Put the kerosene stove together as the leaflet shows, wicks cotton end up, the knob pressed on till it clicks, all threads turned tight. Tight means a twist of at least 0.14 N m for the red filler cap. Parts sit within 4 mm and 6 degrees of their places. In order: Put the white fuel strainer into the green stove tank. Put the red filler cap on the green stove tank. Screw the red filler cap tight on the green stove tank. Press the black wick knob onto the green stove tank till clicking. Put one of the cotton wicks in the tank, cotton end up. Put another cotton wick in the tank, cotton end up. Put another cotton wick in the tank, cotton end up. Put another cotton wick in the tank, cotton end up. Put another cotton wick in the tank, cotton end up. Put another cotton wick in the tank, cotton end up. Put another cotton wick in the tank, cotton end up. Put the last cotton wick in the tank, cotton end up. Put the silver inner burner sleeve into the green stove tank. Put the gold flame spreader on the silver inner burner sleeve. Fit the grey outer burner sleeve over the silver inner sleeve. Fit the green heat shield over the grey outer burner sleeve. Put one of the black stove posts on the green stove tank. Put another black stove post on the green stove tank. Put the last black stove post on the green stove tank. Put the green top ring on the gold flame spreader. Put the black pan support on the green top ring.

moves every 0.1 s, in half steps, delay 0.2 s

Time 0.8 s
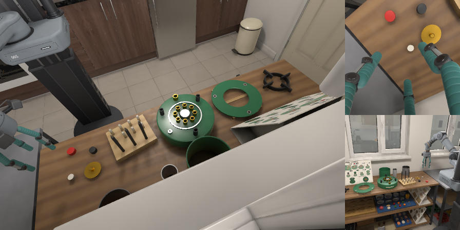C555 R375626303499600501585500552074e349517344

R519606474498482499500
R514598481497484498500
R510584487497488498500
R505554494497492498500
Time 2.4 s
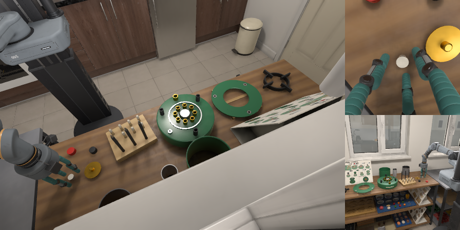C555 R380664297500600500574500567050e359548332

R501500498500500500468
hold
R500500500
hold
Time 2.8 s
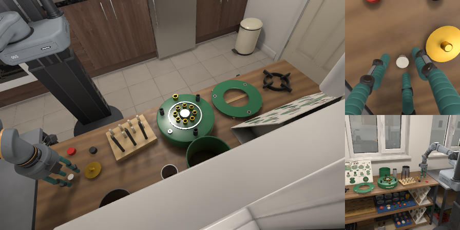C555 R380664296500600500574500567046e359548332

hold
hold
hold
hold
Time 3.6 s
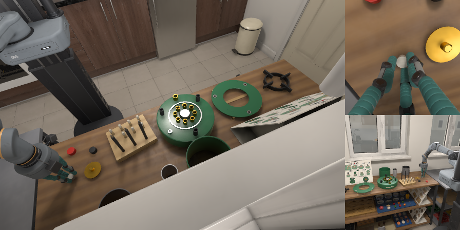C555 R380664297500600500574500567023e359548332

R549466571502472501500
R554472578502468501500
R556474579502468501500
R556474579502468501500
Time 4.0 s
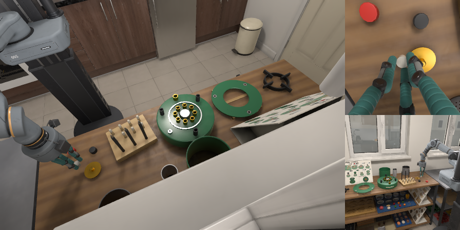C555 R388655307500600499563500578023e363538339

R554474578502468501500
R556474576500466500500
R556474579500468500500
R556472579502468501500
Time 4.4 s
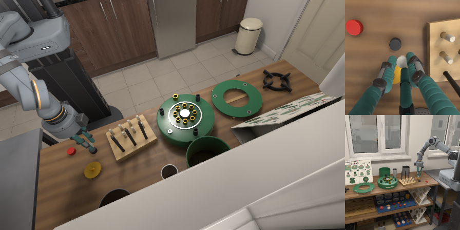C555 R401649326500600499539501592023e372530350

R554472578502468501500
R554474578503468500500e523488549
R554474575503468500500
R547476565501472498500
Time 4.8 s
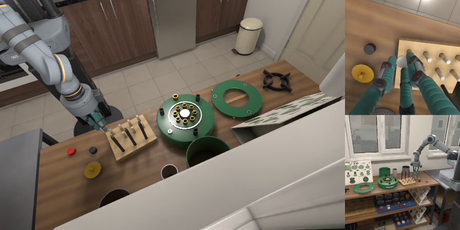C555 R413643343500600499516501599023e379525361

R538482553500480500500
R520492530500488500500
hold
hold
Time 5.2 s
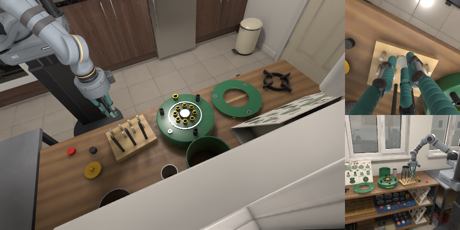C555 R423638356500600500497500600023e384522371

hold
hold
hold
B500503500
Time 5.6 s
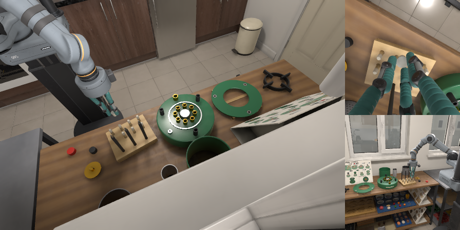C555 R423638356500600500496500600023e384522372

B500511500
R502500501 B500523500
B500536500
B500547500
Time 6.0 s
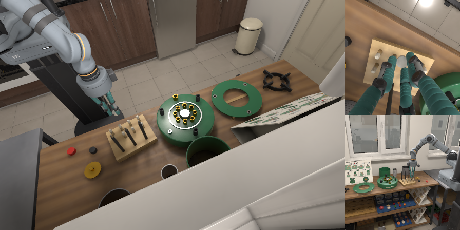C555 R425638357501600500496500600023e386522372

B500555500
B500560500
B500564500
B500565500
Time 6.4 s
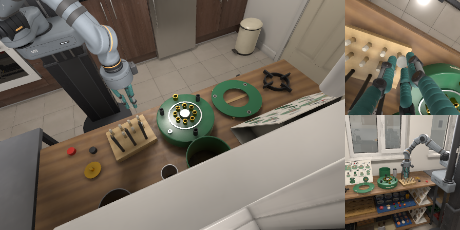C555 R445638365500600500496500600023e403522380

B500563500
B501559500
B501553500
B500544500
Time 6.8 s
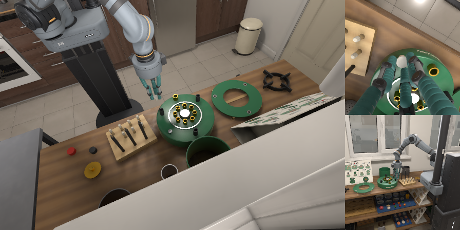C555 R471638376500600500496500600023e429522390

B499534500
B500523500
B501510500
hold
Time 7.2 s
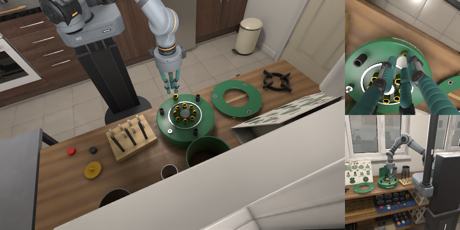C555 R487638383500600500496500600023e447522398

hold
hold
hold
hold
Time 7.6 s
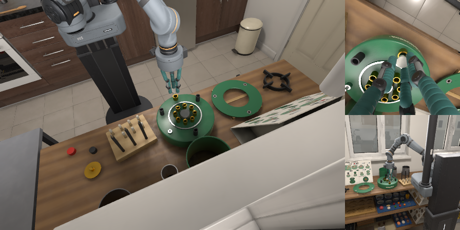C555 R488638382501600500496500600023e450522398

hold
hold
R501512498
R504524495
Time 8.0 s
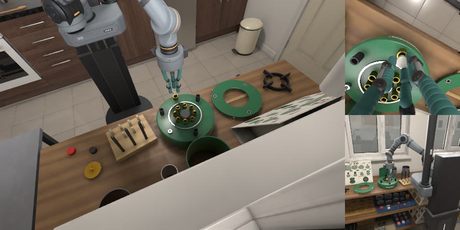C555 R488638383500600500496500600023e450522398

R504530495
R501530498
R499526502
R500522500
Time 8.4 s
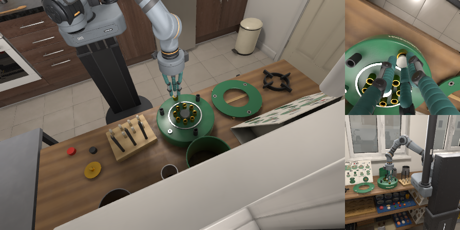C555 R489642382500600500496500600023e451525397

hold
hold
R500500500
hold
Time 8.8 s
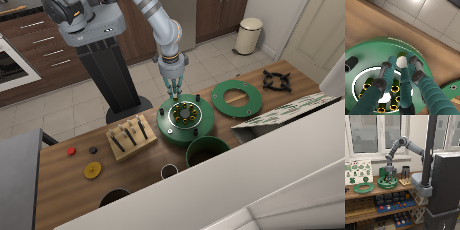C555 R489647382500600500496500600023e453528397

R498500499500500500535
hold
hold
hold
hold
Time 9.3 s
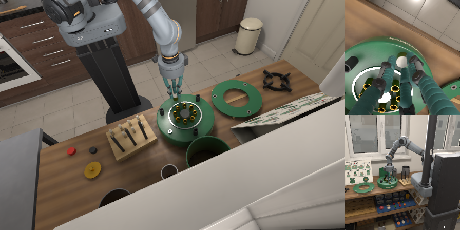C555 R489647382500600500496500600026e453528397

hold
hold
hold
hold
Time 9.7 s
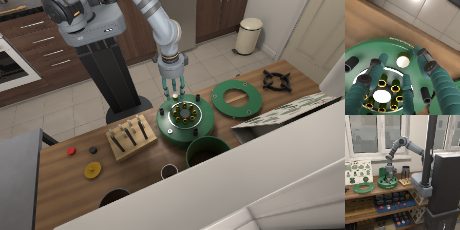C555 R489647382500600500496500600058e453528397

R502498501
R500494500
R491468496
R477444488500498500500
R448446476
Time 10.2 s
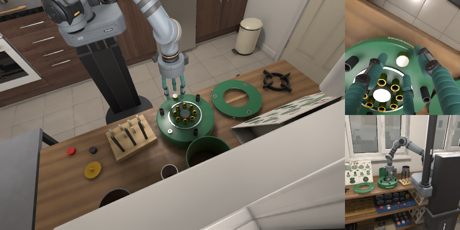C555 R489645382500600500496500600058e453528397

R420466463502496501500
R406490455502496501500
R403504453
R402512455499496502500
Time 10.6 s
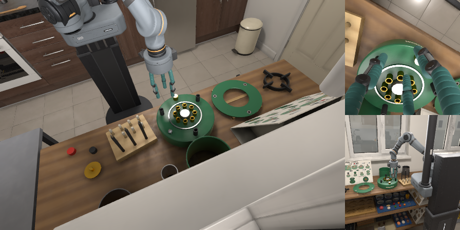C555 R476636376501600500494500600058e442518395

R403514456499496502500
R403516456502496501500
R403516453502496501500
R403516453
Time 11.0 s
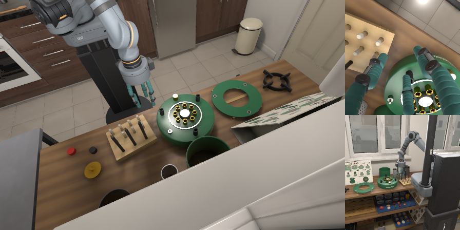C555 R455638366501600500491501600058e429516387

R402516455499496502500
R402516455499496502500
R402514455499496502500
R405514454
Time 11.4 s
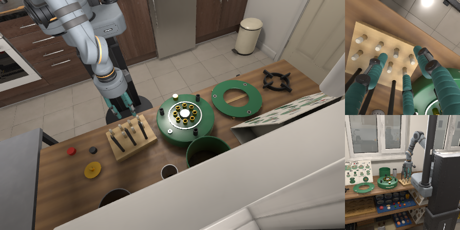C555 R434642356500600500488500599058e416516379

R405516454500498500500
R403516453500496500500
R403514453499496502500
R402514455499496502500
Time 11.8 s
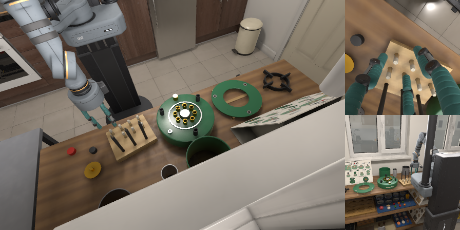C555 R413645346501600500486500599058e401518371

R403514456499496502500
R402516455
R403516453499496502500
R405522454
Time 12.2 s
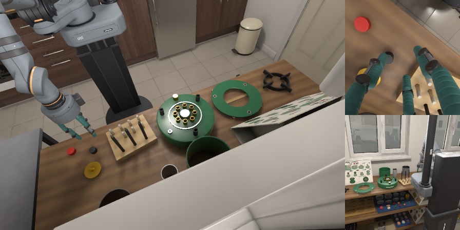C555 R392648337501600500482500598058e386522364

R411528459500496500500
R431542469
R458548479499498502500
R483534490
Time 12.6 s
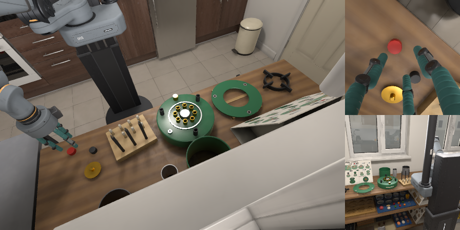C555 R374653328501600501480499598058e371529359

hold
hold
hold
R502512504
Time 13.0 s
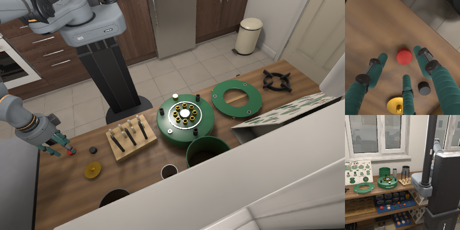C555 R368660326500600501479500598058e367535356

R505524506
R504534505
R502534501
R498524499
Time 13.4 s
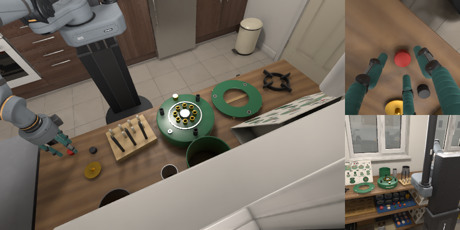C555 R369663326500600500479500598058e367537355

hold
hold
R502498501
R502500501500500500473
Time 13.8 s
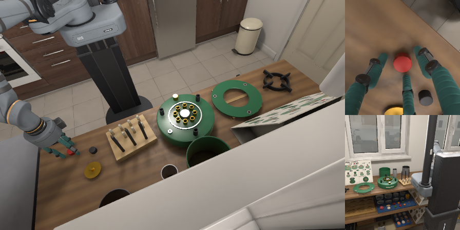C555 R369667326500600500479500598058e368541354

R500500500
hold
hold
hold
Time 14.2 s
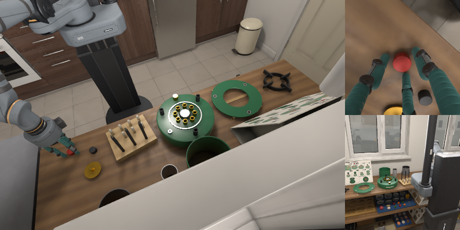C555 R369667327500600500479500598046e368541354

hold
R502494501500498500500
R509468504500492500496
R520438510500486500500
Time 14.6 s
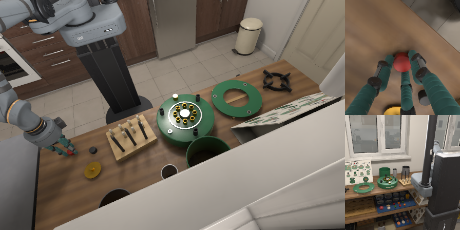C555 R369667327500600500479500598034e368541354

R545430521500476500500
R568438533500468500500
R586454539502466501500e558458533
R592468543502466501500
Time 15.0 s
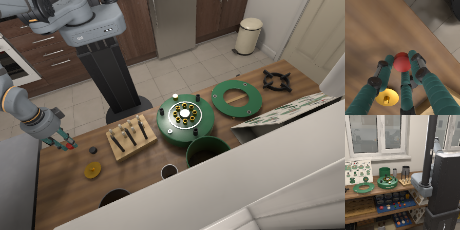C555 R376655330500600499466501594033e371531358

R594478545503466500500
R597484544501466498500
R598488545501466498500
R598490545501466498500
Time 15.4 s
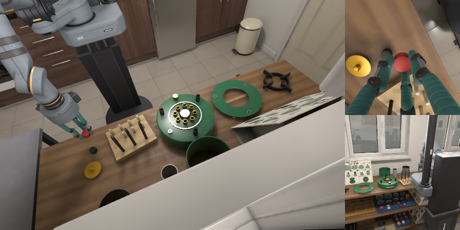C555 R393648338500600499445501584033e384522365

R595490546502466501500
R595488546502466501500
R597488544500466500500
R597490544501466498500
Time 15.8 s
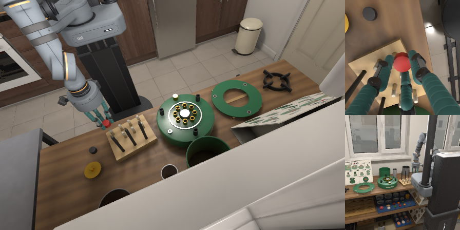C555 R416645349499600500424500565033e400519371

R597490544501466498500
R597488544501466498500
R597488547500466500500
R598490545500466500500
